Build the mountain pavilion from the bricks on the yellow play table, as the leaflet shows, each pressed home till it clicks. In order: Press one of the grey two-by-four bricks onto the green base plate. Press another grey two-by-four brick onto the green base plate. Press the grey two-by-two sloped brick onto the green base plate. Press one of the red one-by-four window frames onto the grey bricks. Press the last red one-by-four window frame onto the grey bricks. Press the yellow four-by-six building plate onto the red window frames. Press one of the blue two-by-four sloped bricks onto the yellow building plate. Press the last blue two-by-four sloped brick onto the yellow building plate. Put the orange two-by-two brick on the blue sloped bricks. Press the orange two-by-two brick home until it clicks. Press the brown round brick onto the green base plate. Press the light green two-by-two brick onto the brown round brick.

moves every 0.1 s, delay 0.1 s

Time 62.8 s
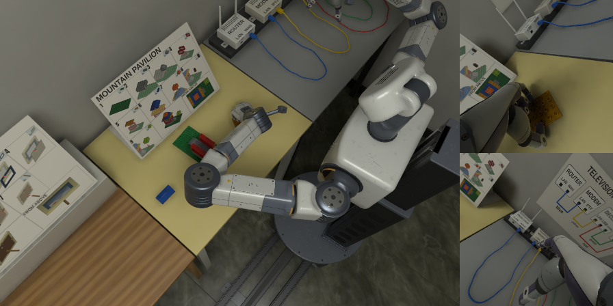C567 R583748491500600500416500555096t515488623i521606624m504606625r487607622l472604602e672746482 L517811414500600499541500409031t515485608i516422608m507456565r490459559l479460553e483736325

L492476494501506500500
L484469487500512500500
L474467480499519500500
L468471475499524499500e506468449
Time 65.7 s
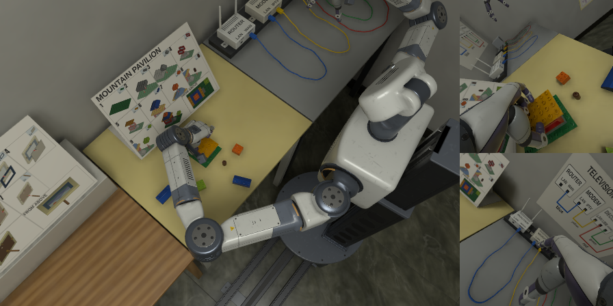C567 R583748491500600500416500555096t515488623i521606624m504606625r487607622l472604602e672746482 L477794382499600502438501422030t516483608i516422608m507455563r490457556l478458551e486737289

hold
L501501499
L502502499
hold
L500501500
hold
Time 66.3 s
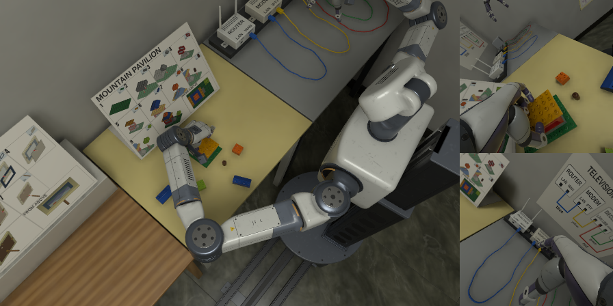C567 R583748491500600500416500555096t515488623i521606624m504606625r487607622l472604602e672746482 L477794382499600502438501422030t516483608i516422608m507455563r490457556l478458551e486737288

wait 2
L499505500e500498501
L499508500
L499511500
L499514500
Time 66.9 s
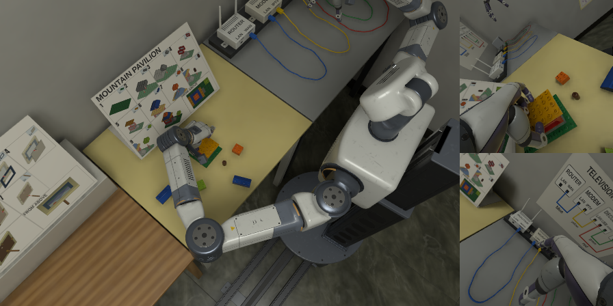C567 R584748491500600500416500555096t515488623i521606624m504606625r487607622l472604602e672746482 L477794382499600503438501422030t516483607i516421607m507455563r490457556l478458551e486736288

L499517500t501492499
L500518500
L499517500
L499518500
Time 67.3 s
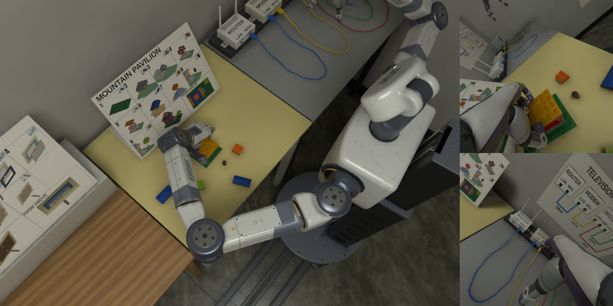C567 R584748491500600500416500555096t515488623i521606624m504606625r487607622l472604602e672746482 L477795382498600503438501422030t515483606i516421607m507455563r490457556l478458551e486737288

hold
hold
L499509500t501496500i501506500
L500502500500500499500t499500500i500501500
L500500500t499502501i499498504
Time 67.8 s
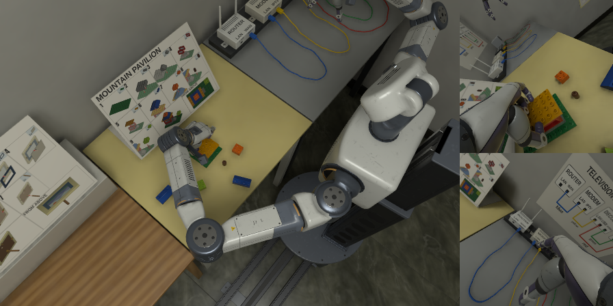C567 R584748491500600500416500555096t515488623i521606624m504606625r487607622l472604602e672746482 L477795382498600502438501422030t516483607i516421607m507455563r490457556l478458551e486737289

Lt499504503i500498505
L500498500500500500500t499508509i499492513m500501503r500501502l500501501
L499496500t499513513i500490515m500501507r500503503l501503503
L499496499t498511511i500489513m500502507r500501505l501502505
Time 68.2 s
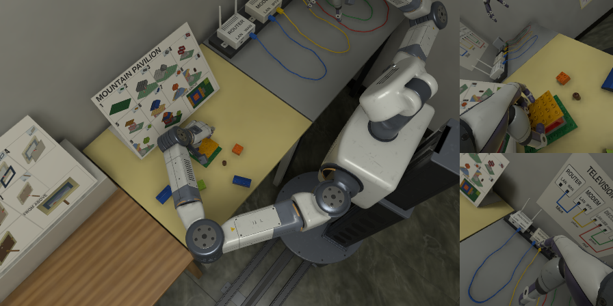C567 R583748491500600500416500555096t515488623i521606624m504606625r487607622l472604602e672746482 L477793382498600503438502422034t515488613i516422615m507456565r490458557l478459552e486737288

L499498500t500503504m500500506r500501504
L500497501i500489503m500500504l500500502
L500490501i500497499m500500503r500500502l500500502
L501484500i499502497r500500502e500491501
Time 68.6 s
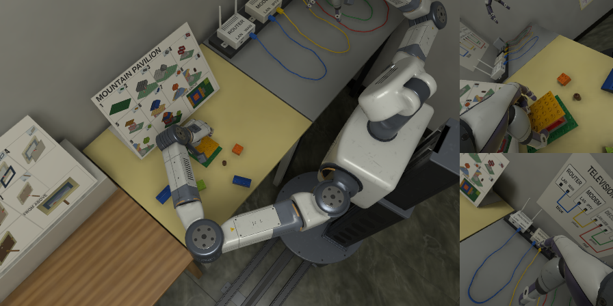C567 R583748491500600500416500555096t515488623i521606624m504606625r487607622l472604602e672746482 L477791382498600503438501422046t515493620i516410625m507457573r490459562l479461556e486736288

L500483499t499500500i499503496l500500502e500490501
L500490500r500500502
L500497500r500500502l500500502
L500500500
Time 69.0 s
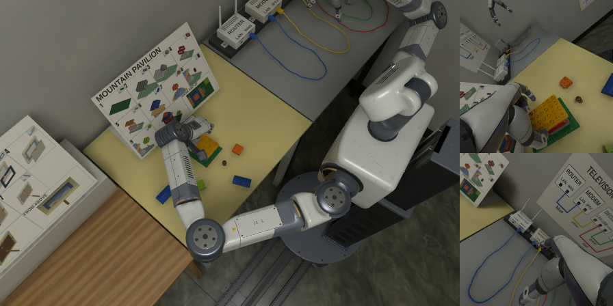C567 R583748491500600500416500555096t515488623i521606624m504606625r487607622l472604602e672746482 L477785382498600503438501422044t514493620i515413621m507457574r490459564l478461558e487733288

Lr500500502
Lr500501501
Lt501502501i501497502m499500505
Lt502507503i503494504m499497522
Lt503514503i505486503m498475542
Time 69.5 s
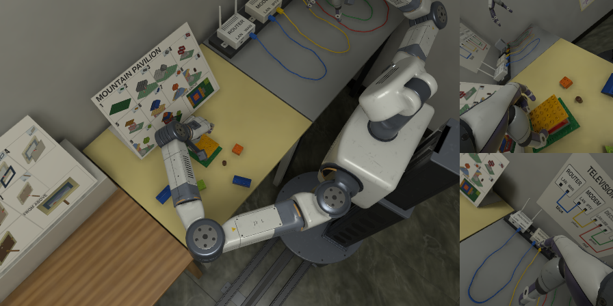C567 R583748491500600500416500555096t515488623i521606624m504606625r487607622l472604602e672746482 L477785382498600503438501422044t514493620i515413621m507457574r490460566l478461559e487733288

Lt500514502i506487502m500451543
Lt500511500i506493500m500443526
Lt499505499i504496499m502466507
Lm501482500
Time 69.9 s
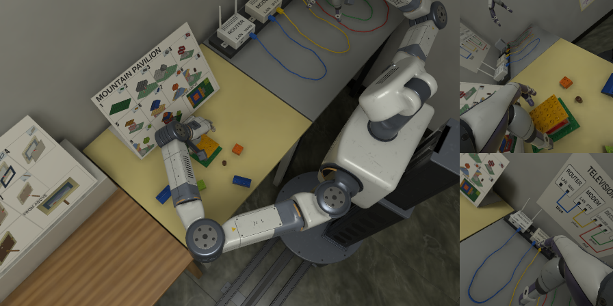C567 R583748491500600500416500555096t515488623i521606624m504606625r487607622l472604602e672746482 L477785382498600503438501422092t515510624i522397625m505411625r490460566l478461559e487733288

hold
Li500499500
Lt500496501i500503501m500502500
L502501498500502500500t500490502i500510502m500512500
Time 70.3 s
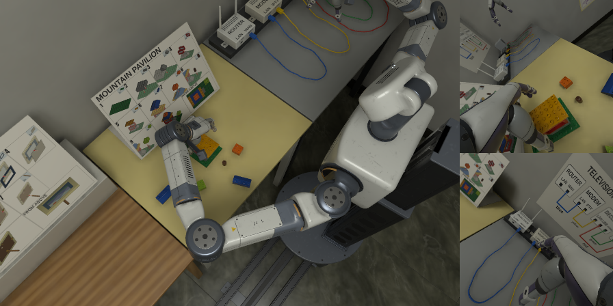C567 R583748491500600500416500555096t515488623i521606624m504606625r487607622l472604602e672746482 L477785382498600503438501422096t515512623i524394624m506394625r490460566l478461559e487733288

L505502495500505500500i500509501m500511500
L511503490500511500500t500493500i500506500m500505500
L518503485500517500500t500498500i500501500
L525504480499523500500i500501500m500501500
